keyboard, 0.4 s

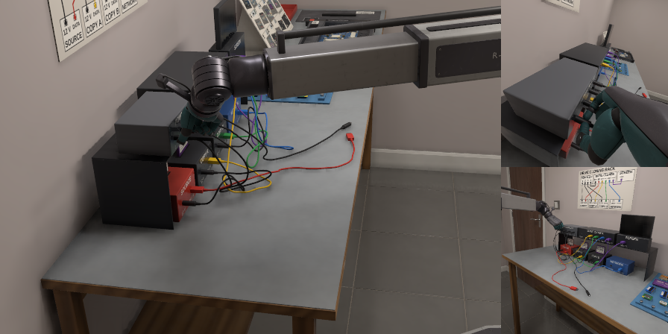R -169 587 1273, -45 89 6, 19 3 98, 0, tips 16 38 104, 19 57 104, 7 32 70, -8 28 63, -17 31 56. Base. Camera 777, -2 46 89, 100 4 0

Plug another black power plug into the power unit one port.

> a4 w1 thumb -1 -1 2 index 0 -1 -3
